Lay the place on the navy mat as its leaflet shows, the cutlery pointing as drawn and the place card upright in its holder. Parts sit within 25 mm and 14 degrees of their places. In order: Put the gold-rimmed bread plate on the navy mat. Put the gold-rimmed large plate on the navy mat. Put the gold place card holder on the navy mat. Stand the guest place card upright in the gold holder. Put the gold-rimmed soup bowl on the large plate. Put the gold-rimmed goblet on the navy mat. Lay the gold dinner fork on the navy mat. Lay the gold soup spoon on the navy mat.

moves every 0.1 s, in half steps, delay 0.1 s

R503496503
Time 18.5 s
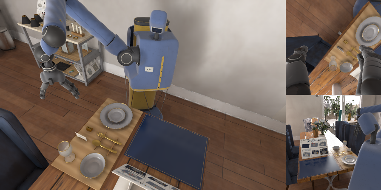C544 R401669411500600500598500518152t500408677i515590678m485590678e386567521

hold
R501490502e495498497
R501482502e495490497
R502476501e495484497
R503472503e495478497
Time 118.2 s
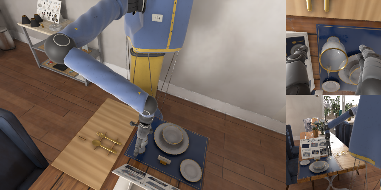C544 R522721375500600500539500592152t500410677i515589678m485588678e430585400

R497454503t500511500i500489500m500489500
R489438507t500507500i500489500m500489500e479464506
R466430513t500506500i500489500m500489500e459456515
R439434519t500505500i500489500m500489500e432458531
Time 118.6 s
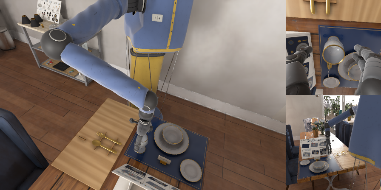C544 R521712376500600500539500592125t500424677i515573678m485572678e427580401

R416452525t500506499i500489500m500488500e420470542
R406472528t500507499i500488500m500488500
R406504528t500508500i500488500m500488500
R412532526t500509500i500488500m500488499
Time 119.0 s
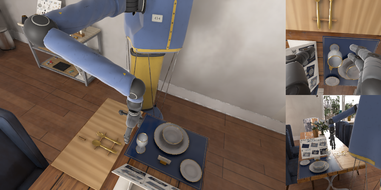C544 R504702380501600499539500592104t500432677i515559678m485558678e410573409

R424556525t500509500i500488495m500488494
R431568521t500509500i500488489m500488488e458526536
R437576521t500510500i500487483m500487484
R441576518t500510499i500489487m500489488
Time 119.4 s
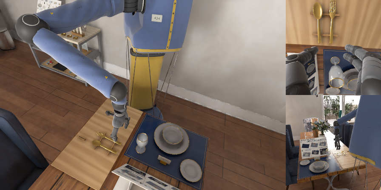C544 R486713385500600500539499592077t500443677i515542673m485542672e398577419

R449568518t500512493i500490493m500490494
R455558516t500512487i500490498m500491498
R470540510t500512484i500494499m500494499
R485522506t500511489i500494500m500494500
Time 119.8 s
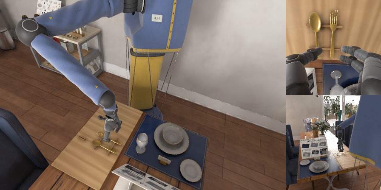C544 R474729388500600501540499592048t500458670i515529660m485528661e392584425

R493508504t500508494i500495500m500496500
Rt500507498m500497500
Rt500505500
Rt500505500
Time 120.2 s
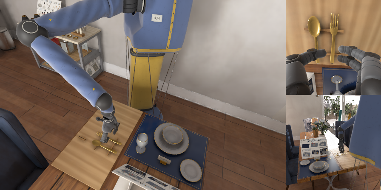C544 R472733389500600500540500592030t500470658i515522660m485523660e391586426

Rt500503500
Rt500504499i500498499m500498499
Rt500501500i500499500m500499500
Rt500502499i500499499m500498499
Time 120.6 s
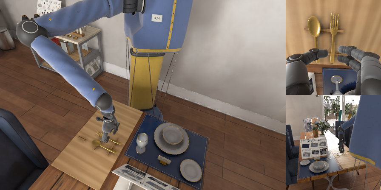C544 R472733389500600500540500592023t500475658i515521660m485521660e390586426

Rt500501500i500501500m500501500
Rm500501500
R502498501t500501501
R501508502
R497520503e507508496
R495538503
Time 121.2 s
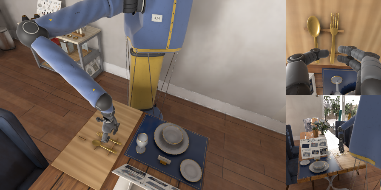C544 R472734389500600500540500592022t500477659i515521660m485522660e391586426

R495550503
R497544505
R501526504
R502510501498500501500
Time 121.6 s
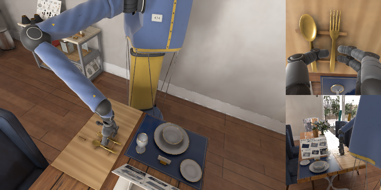C544 R471744389500600501539499592022t500477659i515521660m485522660e393591425

hold
hold
hold
Rt500505500i500496500m500496500
hold
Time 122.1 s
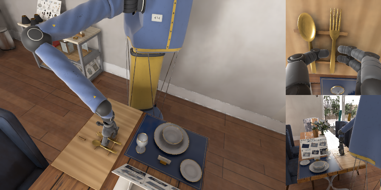C544 R471745389500600500539500592022t500477659i515521660m485522660e393592425

Rt500505500i500495500m500496500
Rt500503500i500496500m500496500
Rt500503500i500496500m500496500
Rt500503500i500496501m500496501
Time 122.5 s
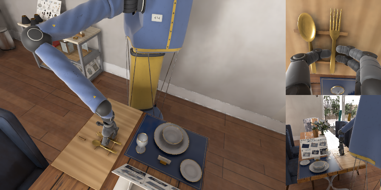C544 R471745389500600500539500592012t500483659i515516660m485517660e393592425

Rt500504500i500496501m500496501
Rt500504500i500495500m500495500
Rt500499500i500494500m500500499
Rt500501499i500499499m500498499
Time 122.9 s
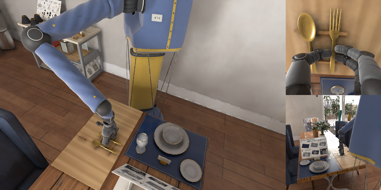C544 R471745389500600500539500592005t500486659i515512661m485514661e393592425

Rt500503497i500498498m500497498
Ri500499498
hold
Rt500503499m500497499
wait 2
R501490502
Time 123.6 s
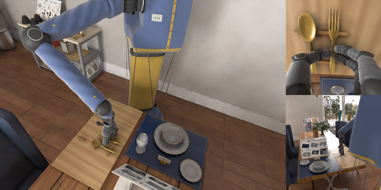C544 R471745389500600500539500592003t500486658i515511660m485513660e393592425

R501480502
R502462501500496500500
R502446501500492500500e490470503
R505434503500490500500
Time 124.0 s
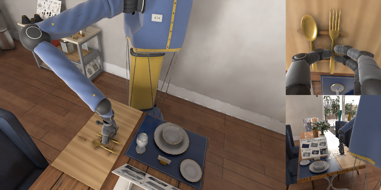C544 R470741389500600500538500592003t500486659i515511660m485512660e392590426

R507436504502486501500
R525440510502482501500
R546446519502480499500
R568452529502476499500
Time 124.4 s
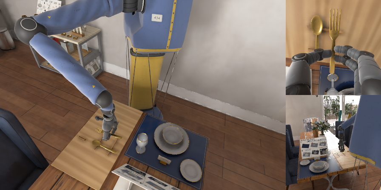C544 R473728390500600500528500596003t500486659i515511660m485512660e390583426

R584456533502474501500e541488460
R593462539502474501500e557488449
R595468538502474501500e561490448
R598470540502474499500
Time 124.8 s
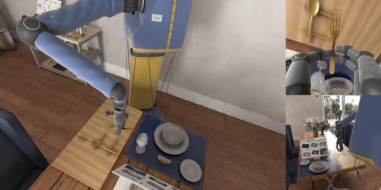C544 R489719397500600501510499599003t500486659i515511660m485512660e399580418

R598472542502476499500
R598474542502476499500
R599478537502474501500e587498447
R602482532502474501500e594496448
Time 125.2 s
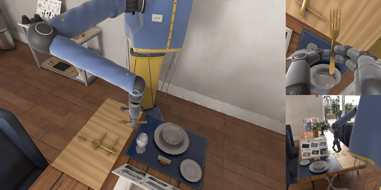C544 R511713405500600502491498600003t500486659i515511660m485512660e415580407

R605484528502474499500e595500454
R605488521502474499500
R607492514502472499500
R606498509502472499500
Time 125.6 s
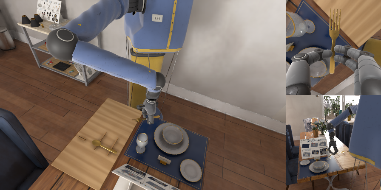C544 R533710411499600503471496596003t500486659i515511660m485512660e438579396

R608502502502472499500e612508472
R605508497502472501500e612506476
R605512488500474500500e607512483
R602516481500474500500e603514489
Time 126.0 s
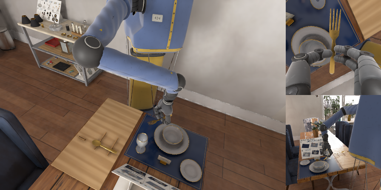C544 R556711411497600505451494587003t500486659i515511660m485512660e464581389

R599520475500474500500e602514493
R598524471500474500500e599518498
R594526466499474498500e594514502
R594528464499476498500
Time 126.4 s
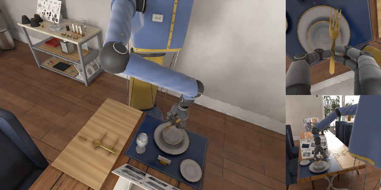C544 R578717406495600505435493575003t500486659i515511660m485512660e487584388

R591530461500476500500
R591532461500476500500
R591532463498476499500t500503498i500498500m500496498
R586532464498476499500
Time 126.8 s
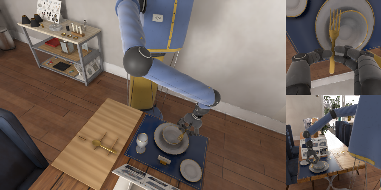C544 R599724397494600506422491561003t500486659i515511660m485512660e510587390

R578532466498478501500
R567530472498480501500
R556528479498482499500
R534528487498486499500
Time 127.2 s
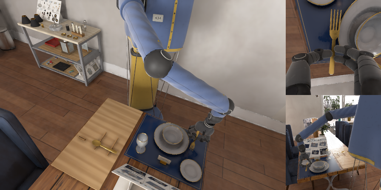C544 R616731389492600505412490547003t500486659i515511661m485512660e530592396

R517530493498490499500
R503536497498494499500
R501544502498496499500
R501542504
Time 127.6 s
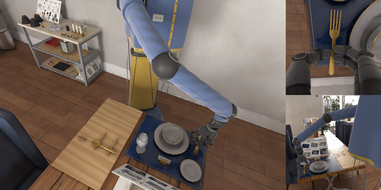C544 R621739387492600504409491540003t500486659i515511661m485512660e537596400

R501532502
R498522501
R499516502500500500500
hold
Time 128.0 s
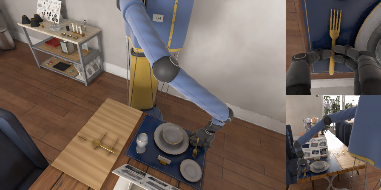C544 R621747387492600503408491539003t500486659i515511661m485512660e539601402

R501500502
hold
hold
R502498501t500502499m500497498
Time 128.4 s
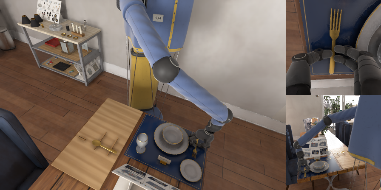C544 R621748387492600503408491539003t500486658i515511661m485512660e539602402

Rt500501500i500499500m500499500
R502498501t500499500i500501500m500501500
R502498501t500498500i500502500m500502500
Rt500496500i500504500m500504500
R502498501t500495500i500505500m500505500
Rt500494501i500506500
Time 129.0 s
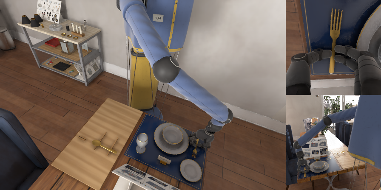C544 R621748387492600504408491539006t500485658i515513661m485514660e539602402

Rt500495501i500504500
Rt500496501
R501488502
R501476502i500500499
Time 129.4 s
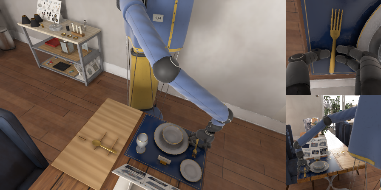C544 R621748387492600504408491539016t500480658i515518661m485518660e540602402

R501458502498502501500t500501500
R499446502500504500500t500502500
R492446502500506500500
R485454504500510500500t500502500
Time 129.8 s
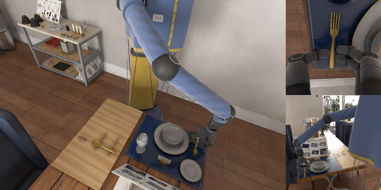C544 R621740387492600503409492540016t500479659i515518660m485518660e537597400

R465458509500514500500t500501500e459474480
R442452509500518500500
R425446514502522499500
R415446517502524499500
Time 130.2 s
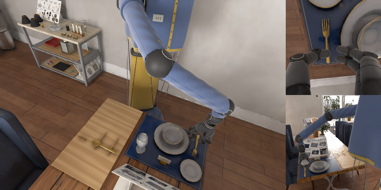C544 R614730388493600503413493550015t500480659i515518660m485518660e526590395

R411444516500526500500
R409446516500526500500
R412446518502524501500
R412448518502524501500e404470491
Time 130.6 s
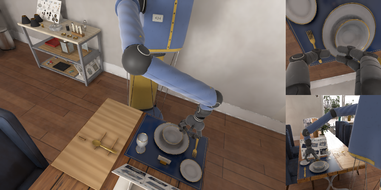C544 R594718391496600503424495565015t500480659i515518660m485518660e502584389

R409450516500524500500
R407450515500524500500
R404456513501526502500
R402462512502526501500
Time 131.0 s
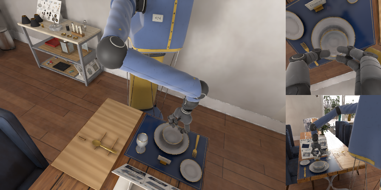C544 R574707394497600503437496578015t500480659i515518660m485518660e479577387

R403468508502526501500e392478515
R399474502501528502500
R399482500500528500500
R398488497500528500500
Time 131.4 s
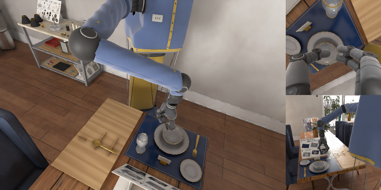C544 R552700396498600504455496589015t500480659i515518660m485518660e456572390

R396496491499528502500e395494535
R397504488499528502500e403496539
R401512485500526500500e404502543
R401518479498526501500
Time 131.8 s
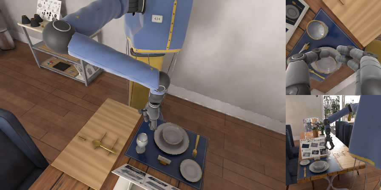C544 R529700394499600503475497597015t500480659i515518660m485518660e432572398

R401528479499526502500
R404528474498526501500
R406536474498526501500
R410540473498524501500e435516544
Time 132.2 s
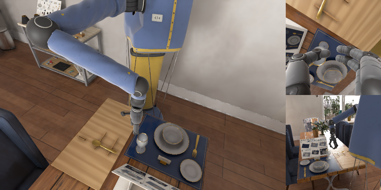C544 R507705388500600503495497600015t500480659i515518660m485518660e413574408

R410540473498524501500e443514542
R412542472498524501500e447516541
R412544472496526501500e453520540
R414542472496526501500
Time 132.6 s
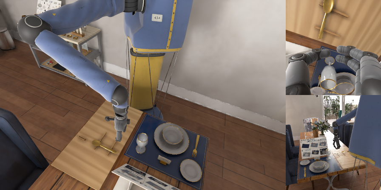C544 R487715381500600502513498599015t500480659i515518660m485518660e400577417

R418542474498524501500
R430542480498520501500
R450536484496516501500
R473530493496512501500
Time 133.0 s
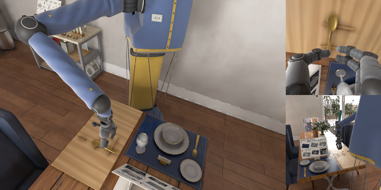C544 R469725375500600501531499595015t500480659i515518660m485518660e392582424

R489526499498510501500
R501522502498506501500
R502510501498504501500e509506494
hold
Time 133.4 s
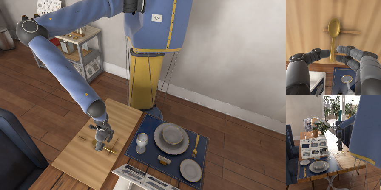C544 R466732374500600500538500593015t500480659i515518660m485518660e392585425

hold
hold
hold
hold
hold
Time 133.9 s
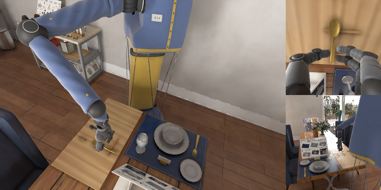C544 R466732374500600500539500592015t500480659i515518660m485518660e392585424

R502508501t500497500i500503500m500504500
R502522499
R502540499t500497500
R504550501
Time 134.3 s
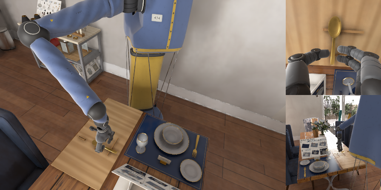C544 R466736373500600500539500592020t500478659i515520660m485521660e393586424

R502544501500500500500i500501500
R501528502
R501510502
hold
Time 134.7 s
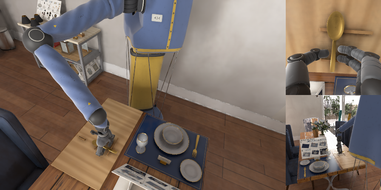C544 R466745373500600500539500592022t500477659i515521660m485522660e396592422

hold
hold
Rt500505500i500496500m500495500
Rt500506500i500495500
Rm500495500
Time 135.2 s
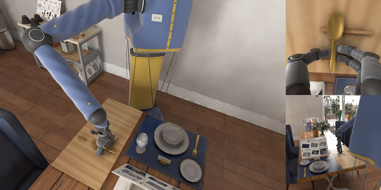C544 R466745373500600500539500592021t500478659i515521660m485521660e396592422

Rt500503500i500495500m500495500
Rt500503500i500495500m500495500
Rt500503500i500495500m500495500
Rt500504500i500495500m500495500
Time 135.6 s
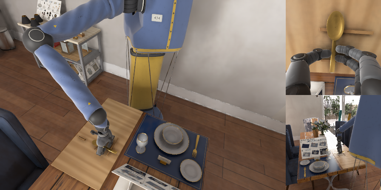C544 R466745373500600500539500592009t500483659i515515660m485514660e396592422

Rt500499500i500495500m500499500
Ri500499500
Rt500502498i500499499m500498498
Rt500504498i500499499m500497498
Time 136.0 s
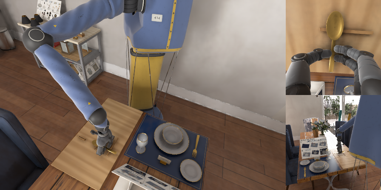C544 R466745373500600500539500592005t500484659i515510660m485512661e396592423

hold
hold
R503490503
R503482503t500504498i500498499m500497499
R503478503
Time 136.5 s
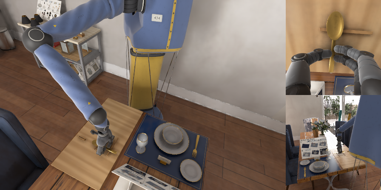C544 R466744373500600500539500592004t500485659i515511660m485512660e396591423

R505478505500498500500
R511478511500492500500
R520482521501486502500e503490495
R529484531499480502500e506490492
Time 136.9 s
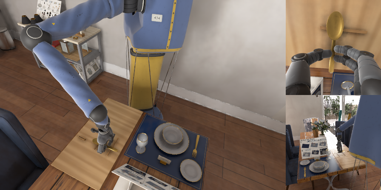C544 R468740375500600500535500594004t500485659i515511660m485512660e395590423

R538482540498474501500e508492492
R546480546498468501500
R549480551498466501500
R550480555500466500500
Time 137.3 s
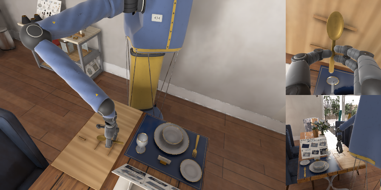C544 R476737384500600498514502599004t500485659i515511660m485512660e396587422

R552480554500464500500
R553482550498464501500
R555486549498464501500i500497498e520498482
R556488547500464500500e527500478
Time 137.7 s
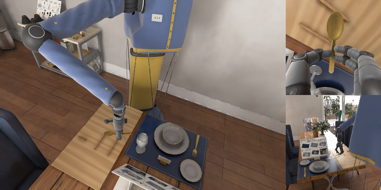C544 R487733395500600497487503599004t500485659i515511660m485512660e399587419

R558490545500464500500e529504478
R560494544498464499500e533504477
R559496540498464499500e534510478
R562498537499464498500e537514477
